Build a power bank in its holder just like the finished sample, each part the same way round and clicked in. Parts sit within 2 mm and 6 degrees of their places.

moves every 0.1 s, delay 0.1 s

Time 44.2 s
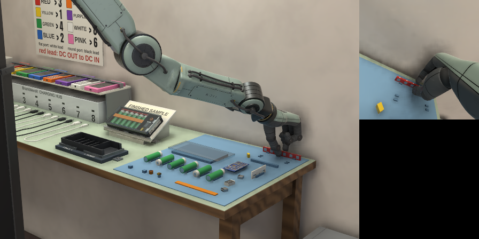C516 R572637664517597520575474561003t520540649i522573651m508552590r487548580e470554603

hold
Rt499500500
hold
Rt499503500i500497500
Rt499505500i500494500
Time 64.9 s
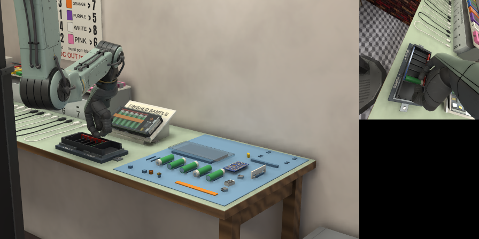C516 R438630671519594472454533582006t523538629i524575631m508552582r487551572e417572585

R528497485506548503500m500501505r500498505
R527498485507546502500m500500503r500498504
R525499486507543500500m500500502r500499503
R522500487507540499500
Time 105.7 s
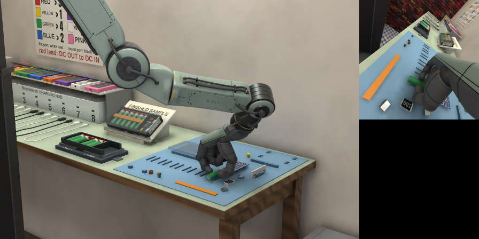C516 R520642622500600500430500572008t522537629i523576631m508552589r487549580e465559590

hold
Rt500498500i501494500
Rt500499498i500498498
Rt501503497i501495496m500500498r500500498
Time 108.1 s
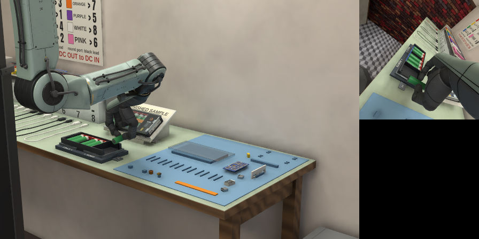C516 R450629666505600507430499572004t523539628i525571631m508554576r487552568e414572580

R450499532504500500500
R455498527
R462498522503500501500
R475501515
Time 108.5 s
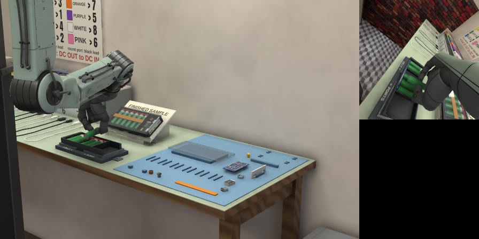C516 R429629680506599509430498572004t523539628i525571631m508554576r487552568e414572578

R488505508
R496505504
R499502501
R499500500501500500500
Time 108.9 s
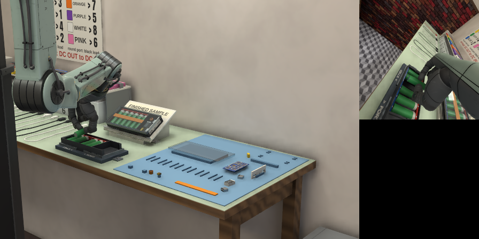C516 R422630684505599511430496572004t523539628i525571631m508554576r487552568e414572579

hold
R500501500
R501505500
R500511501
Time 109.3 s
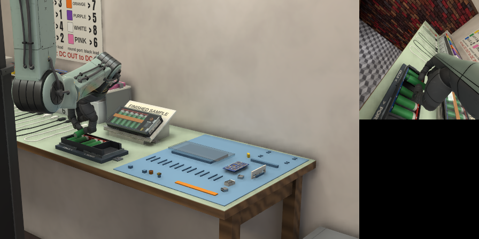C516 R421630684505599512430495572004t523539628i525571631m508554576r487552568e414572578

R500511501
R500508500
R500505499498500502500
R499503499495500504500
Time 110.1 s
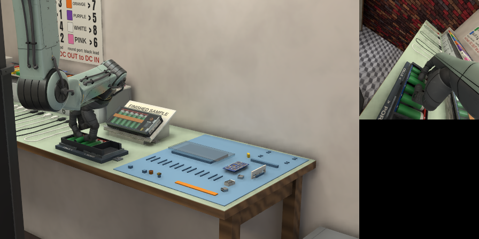C516 R421637684498600504431496572004t523539628i525571630m508554576r487552568e416572584

hold
hold
Rt501507497i501493497
Rt500503499i500497499
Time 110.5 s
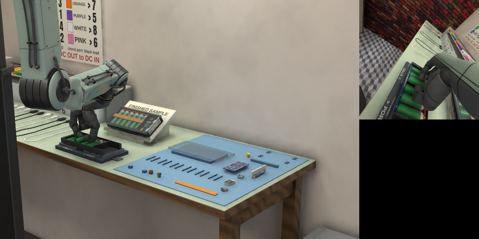C516 R421637684497600503431496572004t523539628i525571630m508554576r487552568e417572585

Rt500499500i500501500
hold
Rt500499500
Rt500498500i500502500
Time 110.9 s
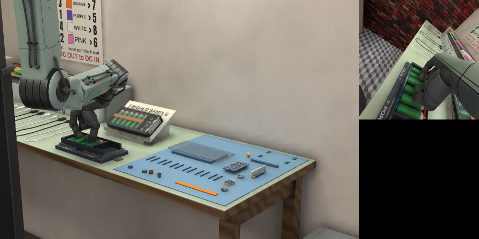C516 R421637684498600503431496572005t523539628i525571630m508554576r487552568e417572585

hold
R500494500
R500486500500501500500
R502483497499511499500t500500501i499502500m500499505r500498504
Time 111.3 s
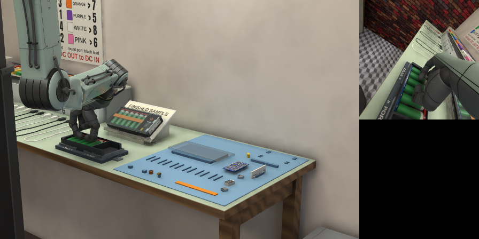C516 R421636684498600502431497572007t523537628i525573630m508554576r487552568e417572584

R505485493498523498500t499501500i499501500m500498509r500499506
R506490491498528498500m500498509r500499506
R507495491497529499500m500500507r500499506
R507498491497529499500t500501500m500500505r500498505
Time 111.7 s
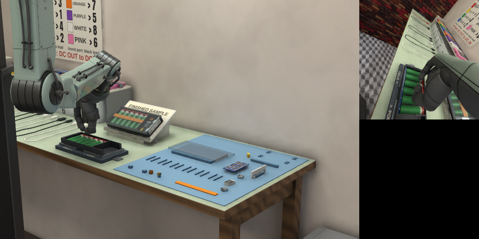C516 R423630681500600500454500589006t522538628i524574630m508552584r487551573e413572576

R507499492497529498500r500498504
R507500492497528498500
R507500492497527499500
R507500492497527499500r500500501
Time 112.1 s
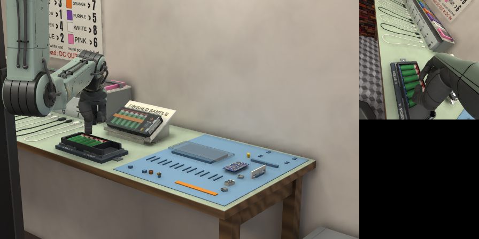C516 R426629677500600495496505600005t522539628i524574630m508552589r487548579e412571567

R507501491497527500500
R507501492497528500500
R507501492496528500500
R507501492496528501500
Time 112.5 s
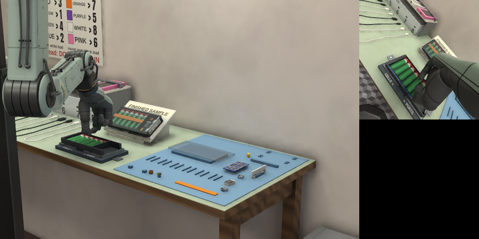C516 R429629673497600491537510592005t522539629i524574630m508552589r487548580e413571564

R507503492497528501500
R505507494498520501500
R503510496498510500500
R502508498499504500500
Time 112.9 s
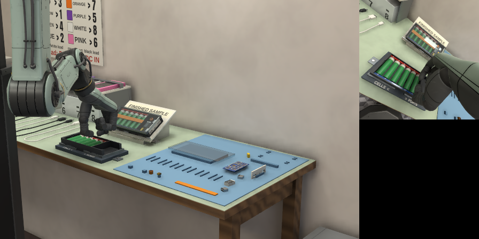C516 R432631670491599490569514571005t522539629i524574630m508552589r487548580e414571565

R500503500
hold
hold
R500505499
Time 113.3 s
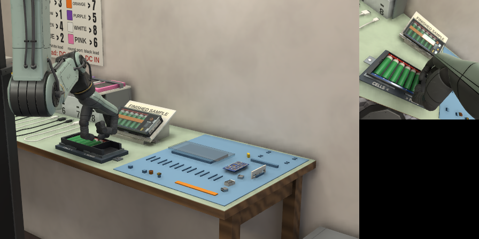C516 R432633670490599489571514569005t522539629i524574630m508552589r487548580e415571566

R501510498
R501511499
R500509500
R500511499499500500500
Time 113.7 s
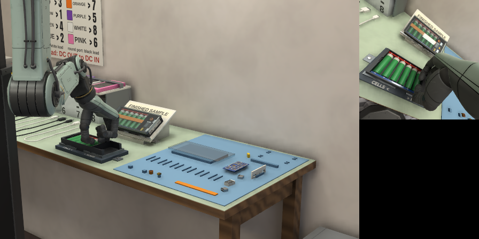C516 R433636670491599490571514569005t522539629i524573629m508552589r487548580e414571566

R501514498i499502501
R500513497i499504503
Ri499506504
Ri498506505
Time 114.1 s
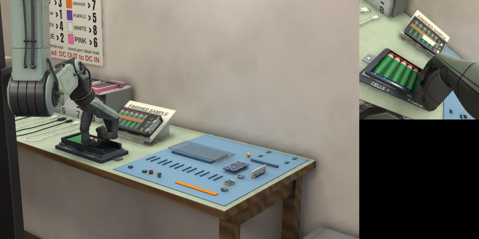C516 R433637671492599491571512569003t522539629i525570627m508552589r487548580e415571566

Ri498507506
R500510496i498508506
R499502495i498509507
R498495497i498510507
R492494505
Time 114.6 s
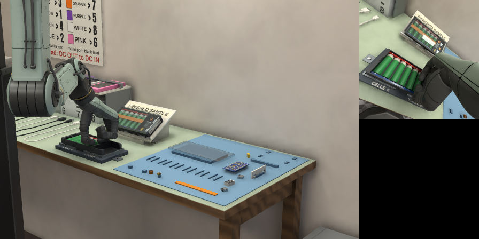C516 R432636670492599491571512569004t522539628i524572630m508552589r487548580e415571565

R486495512i498506503
R489499509i500500499
R496503503i501496497
R500507500i501495496
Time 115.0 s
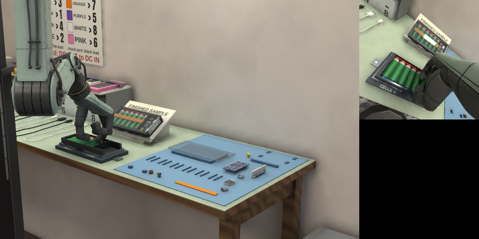C516 R428635673491599489571514569008t522539628i522580634m508552589r487548580e416572569

R501509499i501496497
R501511498i501497499
R500514498
R499513497
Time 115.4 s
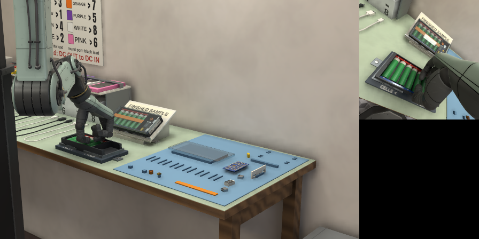C516 R429637674491599490571514569004t522539629i524573628m508552589r487548580e415571570

Ri499503504
Ri499503505
Ri499504506
R497510496i498505506
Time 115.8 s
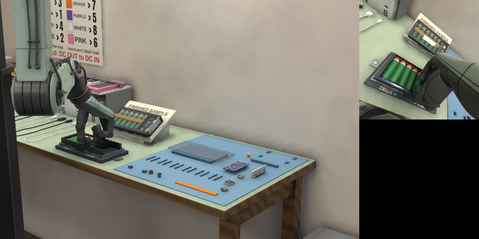C516 R429637674492599491572512569003t522539629i525571627m508552589r487548580e415571569

R497503496i498506506
R496495497i498506506
R490494505i499505505
R485496512
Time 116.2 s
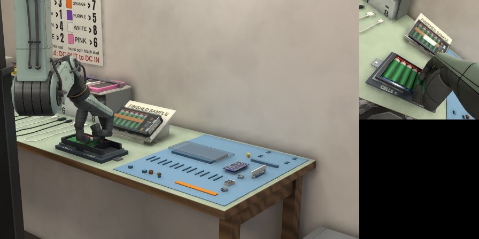C516 R428635673491599490571514569005t522539628i523575632m508552589r487548580e416572569

R489500509i500499498
R497503502i501497496
R501506500
R501508499
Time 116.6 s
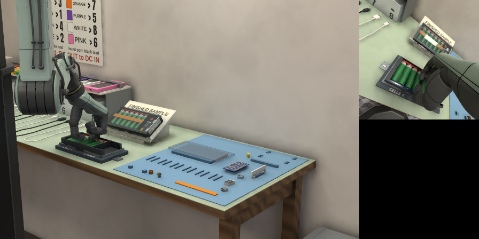C516 R424635677491599488571515569006t522539628i523575632m508552589r487548580e416572573

R500511499
R500514499
R499513498
Ri499505505
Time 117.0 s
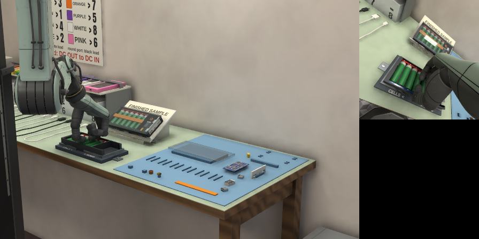C516 R425637677491599490571513569003t522539629i525570626m508552589r487548580e416572573

Ri498506506
Ri498507507
R498510497i498508508
R498502497
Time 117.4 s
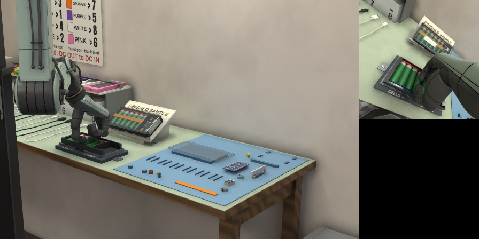C516 R425637677491599491572512569003t522539629i525570627m508552589r487548580e416572573

R496495498i498509508
R490494506i498508506
R485496513
R489500509i500500499
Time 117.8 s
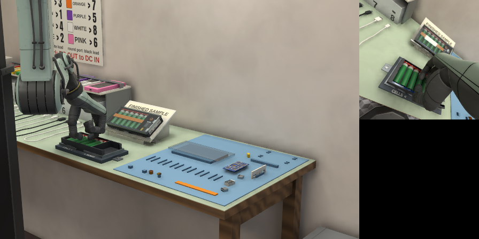C516 R422635679491599489571514569008t522539628i523579635m508552589r487548580e416572574

R497504502i501496496
R500507499i501495496
R500509499i501496497
R500512499
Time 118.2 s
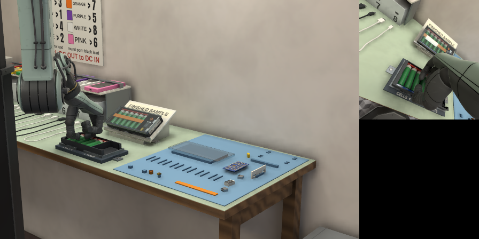C516 R420636680491599489571514569006t522539629i524575630m508552589r487548580e416572577

R499514499
R498513498
R497512497i499502504
Ri499503505
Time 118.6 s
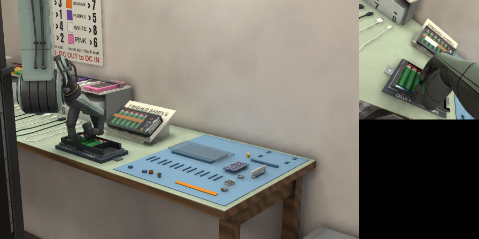C516 R421637681491599491572513569004t522539629i525571626m508552589r487548580e416572577

Ri499504506
R497510497i499505507
R496502497i498505508
R495495498i498506508
R489495506
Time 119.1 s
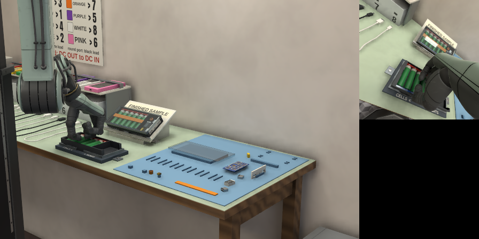C516 R420636681491599491572513569004t522539628i524573630m508552589r487548580e416572577

R484497513
R489500509i500500499
R497503503i501498497
R501506499i501498496
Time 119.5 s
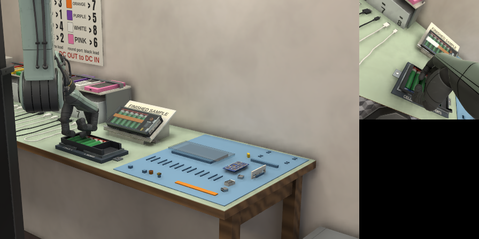C516 R415635684491599489571514569006t522539628i523577634m508552589r487548580e415572581

R501508499i501498497
R500512499
R500514498
R499513497
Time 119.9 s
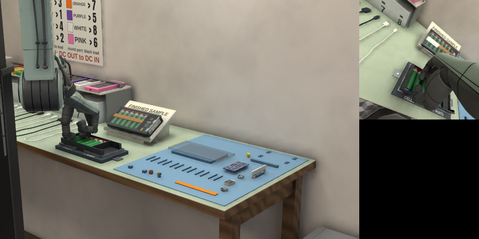C516 R416637684491599490571514569004t522539629i524572627m508552589r487548580e415572581

Ri499503505
Ri498504506
Ri498505506
R498510496i498506507
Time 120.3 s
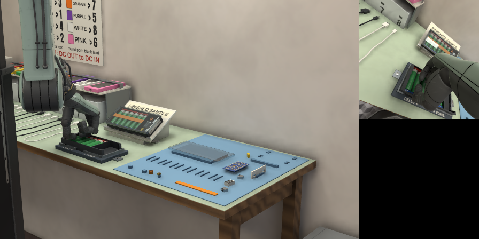C516 R416637685491599491572512569003t522539629i525571626m508552589r487548580e416572581

R497502496i498507508
R496495498i498508508
R490495505
R485496512
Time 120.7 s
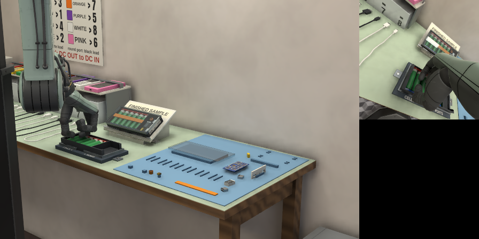C516 R415635684491599489571514569006t522539628i523576633m508552589r487548580e416572581

R489500509i500501500
R497503503i501497497
R501506499i501496496
R501509499
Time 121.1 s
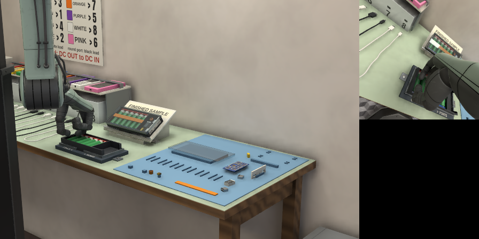C516 R411635688491599489571515569006t522539628i523576632m508552589r487548580e415572585

R500512499i500498498
R500514498
R499513497i499501503
Ri499503505
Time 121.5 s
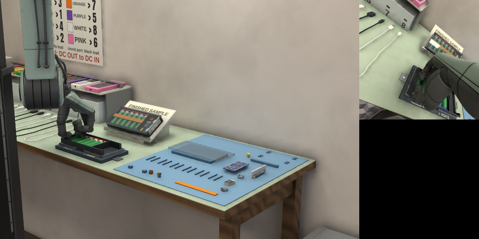C516 R412637688491599491571513569003t522539629i525571626m508552589r487548580e415572586

Ri499503506
Ri498504506
R498511496
R498504496i498506506
R500495496i498507507
